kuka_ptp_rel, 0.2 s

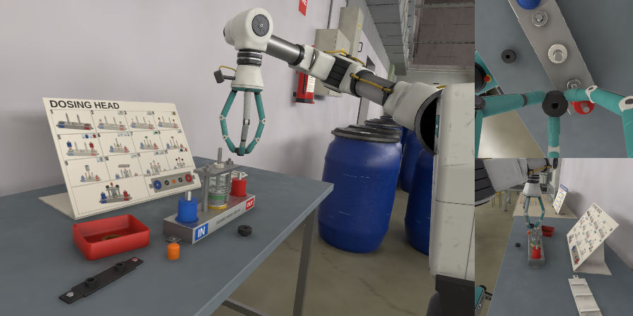R joints 117 40 -91 100 -73 99 -64, 495 -105 179, 0 0 -100, 57 -82 0, 26, tips 0 -18 199, 17 10 199, -17 10 199. Torso joints 259. Base. Camera 113 584 308, 48 -85 -19, -86 -51 9

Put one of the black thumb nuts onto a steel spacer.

PTP_REL {A1 -0.60, A2 -1.19, A3 1.76, A4 -2.73, A5 -0.78, A6 2.21, A7 -23.38}
GRIP(11.1)
